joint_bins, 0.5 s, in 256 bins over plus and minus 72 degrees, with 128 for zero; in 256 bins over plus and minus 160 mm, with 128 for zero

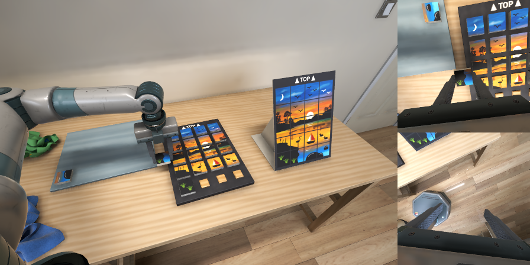R joints 3 112 5 127 -67 83 -144, 386 -462 274, 0 0 -100, 0 -100 0, 128. L joints 77 55 -84 123 81 -90 101, 497 275 73, 0 1 -100, 55 -83 -1, 50. Torso joints 632. Base. Head 17 44. Camera 132 24 611, 69 21 -70, 29 -96 0

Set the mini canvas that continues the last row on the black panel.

128 128 128 128 128 128 128 255 128 103 125 130 125 124 155 87 129 128 128 128 128 128
